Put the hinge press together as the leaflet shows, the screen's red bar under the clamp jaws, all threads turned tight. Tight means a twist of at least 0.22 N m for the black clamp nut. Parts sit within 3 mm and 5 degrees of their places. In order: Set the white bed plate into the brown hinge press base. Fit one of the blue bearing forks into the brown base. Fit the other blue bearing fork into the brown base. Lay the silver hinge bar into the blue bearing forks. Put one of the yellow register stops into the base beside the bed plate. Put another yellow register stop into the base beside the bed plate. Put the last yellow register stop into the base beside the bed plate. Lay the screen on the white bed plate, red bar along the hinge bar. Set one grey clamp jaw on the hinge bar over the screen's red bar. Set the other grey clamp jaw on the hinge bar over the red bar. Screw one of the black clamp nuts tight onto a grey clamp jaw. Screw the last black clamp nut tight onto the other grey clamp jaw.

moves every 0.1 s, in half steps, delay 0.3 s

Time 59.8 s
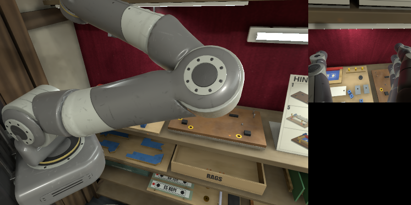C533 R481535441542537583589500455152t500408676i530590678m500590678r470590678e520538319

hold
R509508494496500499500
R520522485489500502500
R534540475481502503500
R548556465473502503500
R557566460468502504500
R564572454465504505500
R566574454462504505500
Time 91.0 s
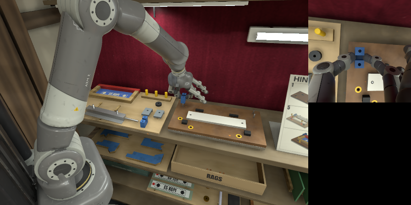C533 R533625453521591535594491467016t500479676i530607670m500517678r470607670e464511363

R501512498
R501518498
R500522500
R500524500
R500522500
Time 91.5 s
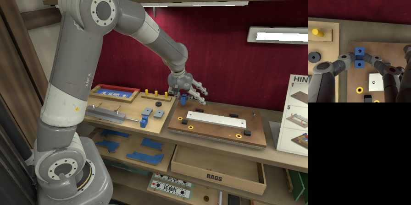C533 R533626453522591534593492464016t500479676i530607670m500517678r470607670e464511364

R498514499
hold
hold
Rt500502499m500498499
Rt500499500m500500501
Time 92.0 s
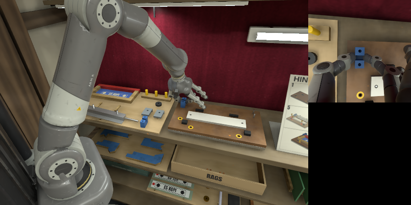C533 R533631453522591534593492464016t500479676i530607670m500517677r470607670e466513365

Rt500498500m500501500
Rt500497500m500503500
Rt500496500m500504499
Rt500495500i500505497m500506500r500505497
Ri500511493m500505500r500511493
Ri500512492r500512492
Ri500511492m500502500r500511492
Ri500507494r500508494
R500488500i500505496r500506495
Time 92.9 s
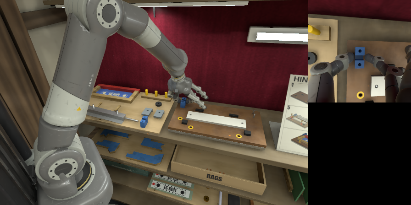C533 R533632453521591534593492464027t500473676i530612667m500524678r470611667e466513365

R498470499i500502498
R484456491501500498500t500497500i500504496m500502500
R462452478504498498500r500503497
R439462465505496496500t500498500
R424484455505496496500i500503497
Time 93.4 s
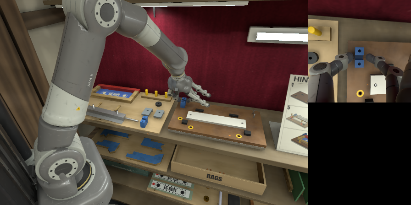C533 R532627452522591534593492464030t500472676i530622660m500526678r470622660e463511363

R415498451
R413500449501498498500r500504496
R413500449500496500500
R413500449495496504500i500503497
R415500451490496508500
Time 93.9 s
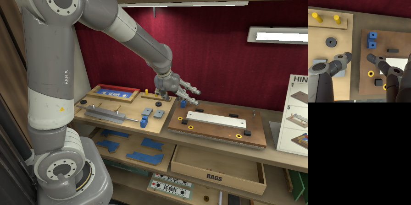C533 R515621443524589538593490466034t500470676i530621660m500527678r470622660e447504353

R414500452486496512500
R423506456482496515500i500503497
R439518465484496513500
R459528479489498509500i500503497
R480530491i500503497
